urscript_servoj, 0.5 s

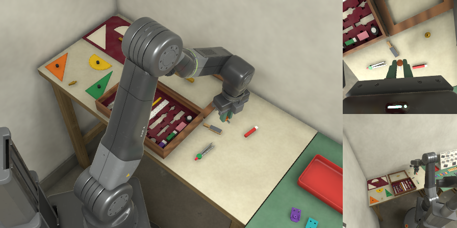R joints -32 35 88 5 56 -78, 491 214 87, -2 7 -100, 95 30 0, 16. Torso joints 370. Base. Camera 109 -518 1148, 16 59 -79, 97 -25 0
servoj([-0.5636, 0.6033, 1.5434, 0.0832, 0.9807, -1.3568])
rq_move(217)
set_torso([0.370])
set_base([0.000, 0.000, 0.0000])

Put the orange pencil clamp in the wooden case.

servoj([-0.7575, 0.4730, 1.7656, 0.0637, 0.9236, -1.8814])
rq_move(255)
set_base([0.000, 0.000, -0.0001])
